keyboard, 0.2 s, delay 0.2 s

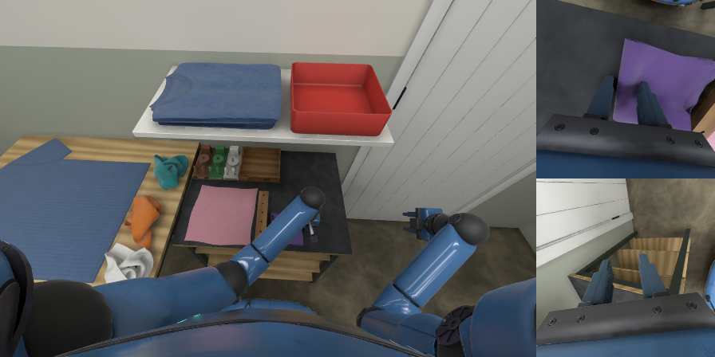R 480 684 307, 3 88 48, -4 48 -88, 38. L 120 778 322, -4 100 0, -100 -4 5, 36. Head 3 54. Camera 794, 0 81 58, 100 0 0

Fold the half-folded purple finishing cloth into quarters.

L> a1 x6
